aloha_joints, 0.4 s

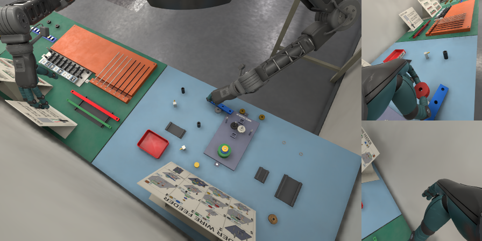R joints -30 59 47 129 66 -80 14, 405 -466 411, 0 0 -100, 100 0 0, 96, tips 15 -12 123, 21 106 124, 4 106 125, -13 107 122. L joints 13 58 -65 118 64 -39 -26, 250 124 83, -19 -5 -98, -28 96 0, 17, tips 17 -24 107, 17 -68 108, 6 -44 63, -10 -42 56. Torso joints 525. Base. Camera 751 64 974, -40 -12 -91, -6 99 -10
[0.226, 1.019, -1.128, 2.064, 1.110, -0.678, -0.456, 0.18, 0.017, -0.024, 0.107, 0.017, -0.068, 0.108, 0.006, -0.044, 0.063, -0.010, -0.042, 0.056, -0.530, 1.032, 0.823, 2.243, 1.159, -1.391, 0.246, 1.00, 0.015, -0.012, 0.123, 0.021, 0.106, 0.124, 0.004, 0.106, 0.125, -0.013, 0.107, 0.122, 0.525, 0.000, 0.000, 0.000]

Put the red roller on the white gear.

[0.364, 1.054, -1.056, 1.864, 1.538, -0.805, -0.857, 0.02, 0.018, -0.036, 0.102, 0.019, -0.055, 0.102, 0.006, -0.045, 0.063, -0.010, -0.042, 0.057, -0.529, 1.033, 0.823, 2.243, 1.159, -1.391, 0.247, 1.00, 0.015, -0.012, 0.123, 0.021, 0.106, 0.124, 0.004, 0.106, 0.125, -0.013, 0.107, 0.122, 0.525, 0.000, 0.000, 0.000]
